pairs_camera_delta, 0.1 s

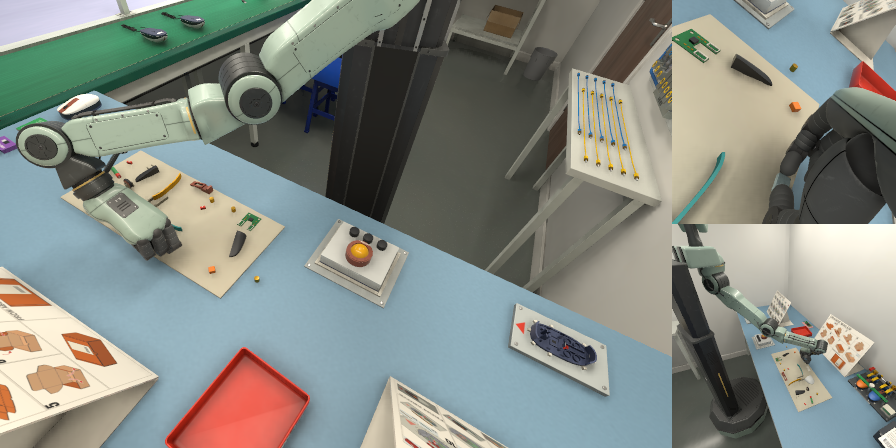R -385 51 686, -11 64 76, 88 41 -21, 3, tips 22 38 129, 24 70 131, 8 52 82, -13 48 73. Base. Camera 621, 11 -64 -76

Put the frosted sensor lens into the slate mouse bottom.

position x=+2 y=-10 z=-12 rotation rx=+0.0 ry=+0.1 rz=+0.0 grip=-3 thumb thumb_x=+0 thumb_y=+4 thumb_z=-2 index index_x=+1 index_y=-4 index_z=-1 middle middle_x=+0 middle_y=+1 middle_z=-3 ring ring_x=+0 ring_y=+1 ring_z=-2 | base forward=+0 left=+0 turn_left=+0.0
